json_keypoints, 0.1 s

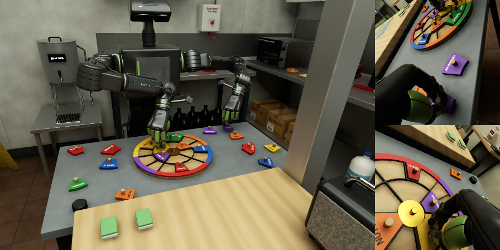R 420 -42 39, 6 -4 -100, 85 -52 7, 4, tips 15 34 125, 24 53 125, 6 54 125, -11 43 56, -22 42 51. L 304 315 36, 3 -4 -100, -64 77 -5, 3, tips 15 -38 124, 24 -55 125, 6 -57 125, -10 -42 56, -22 -42 51. Base. Camera 1225 -246 522, -84 32 -43, 34 94 3
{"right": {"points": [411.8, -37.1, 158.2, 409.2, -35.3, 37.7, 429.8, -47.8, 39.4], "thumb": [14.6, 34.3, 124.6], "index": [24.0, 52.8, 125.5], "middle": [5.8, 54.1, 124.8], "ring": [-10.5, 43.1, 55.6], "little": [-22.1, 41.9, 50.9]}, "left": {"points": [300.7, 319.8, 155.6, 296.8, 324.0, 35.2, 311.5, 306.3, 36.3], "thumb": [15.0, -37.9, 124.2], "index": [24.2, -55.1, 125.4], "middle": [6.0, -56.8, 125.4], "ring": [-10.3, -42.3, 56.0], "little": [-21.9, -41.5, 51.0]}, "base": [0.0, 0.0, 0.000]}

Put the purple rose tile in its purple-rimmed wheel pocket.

{"right": {"points": [412.4, -37.2, 159.0, 406.3, -33.2, 38.1, 433.7, -49.8, 40.4], "thumb": [14.6, 29.3, 124.5], "index": [23.9, 59.3, 125.4], "middle": [5.8, 60.2, 124.8], "ring": [-10.7, 43.5, 55.4], "little": [-21.7, 41.9, 50.9]}, "left": {"points": [307.9, 306.7, 175.1, 305.0, 309.7, 54.8, 317.4, 294.1, 55.7], "thumb": [15.9, -47.9, 121.1], "index": [22.8, -49.9, 123.6], "middle": [5.6, -51.7, 123.4], "ring": [-10.5, -42.5, 55.8], "little": [-21.2, -40.7, 51.4]}, "base": [0.0, -0.1, 0.000]}
